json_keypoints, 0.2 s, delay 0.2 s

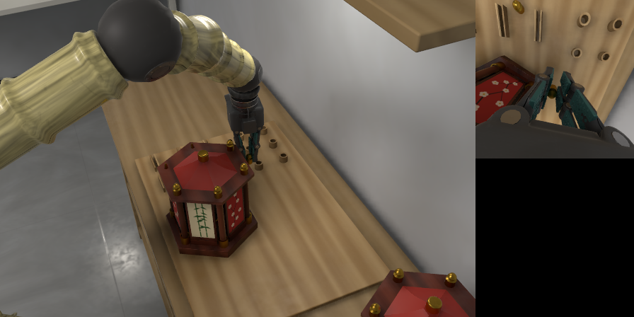R 852 -129 125, 0 0 -100, 92 -40 0, 16. Base. Camera 274 -974 974, 41 64 -65, 81 -58 -5
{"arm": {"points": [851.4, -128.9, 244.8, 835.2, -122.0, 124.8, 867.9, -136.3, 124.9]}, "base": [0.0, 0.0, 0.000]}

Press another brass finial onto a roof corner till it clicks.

{"arm": {"points": [816.5, -90.6, 322.4, 807.0, -87.1, 202.4, 825.3, -95.0, 202.4]}}
